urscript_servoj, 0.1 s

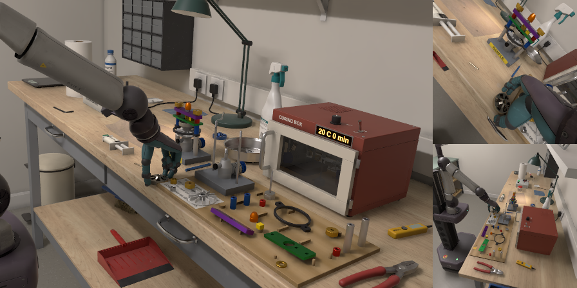R joints -36 2 -42 120 34 28 -51, 469 19 15, 0 0 -100, 95 31 0, 58, tips 15 11 124, 24 83 126, 6 84 125, -10 40 66, -21 39 60. Torso joints 521. Base. Camera -73 -907 456, 58 75 -31, 80 -59 7
servoj([-0.6266, 0.0327, -0.7394, 2.0993, 0.5998, 0.4876, -0.8823])
rq_move(102)
set_thumb([0.015, 0.011, 0.124])
set_index([0.024, 0.083, 0.126])
set_middle([0.006, 0.084, 0.125])
set_ring([-0.010, 0.040, 0.066])
set_little([-0.021, 0.039, 0.060])
set_torso([0.521])
set_base([0.000, 0.000, 0.0000])

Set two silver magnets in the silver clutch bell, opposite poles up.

servoj([-0.6255, 0.0330, -0.7392, 2.1028, 0.6062, 0.4843, -0.8894])
rq_move(119)
set_thumb([0.015, 0.016, 0.124])
set_index([0.024, 0.079, 0.126])
set_middle([0.006, 0.079, 0.125])
